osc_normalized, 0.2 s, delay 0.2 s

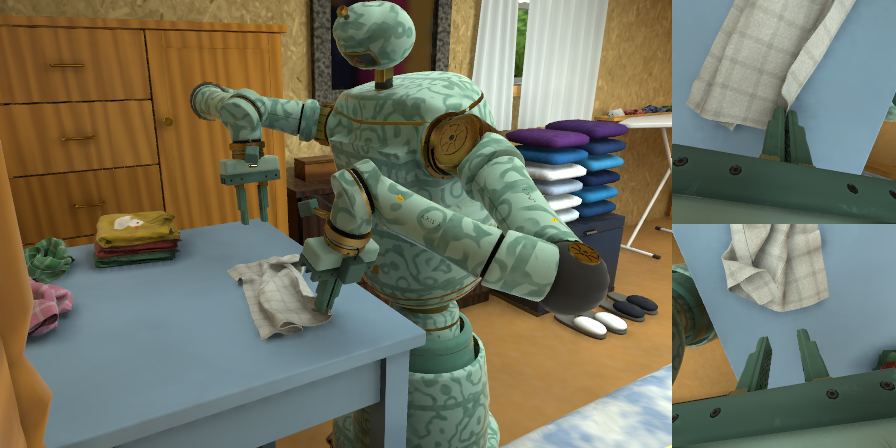R 411 -56 917, -1 10 -100, 100 -2 -1, 30. L 407 234 846, 11 -34 -93, -99 -10 -8, 2. Base. Camera 748 876 1204, -47 -83 -30, -87 50 -1

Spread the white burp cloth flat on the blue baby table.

[0.044, 0.035, -0.015, -0.008, -0.010, 0.014, 0.51, -0.062, -0.002, 0.109, -0.042, 0.039, -0.015, 1.00, 0.000, 0.000, 0.000]
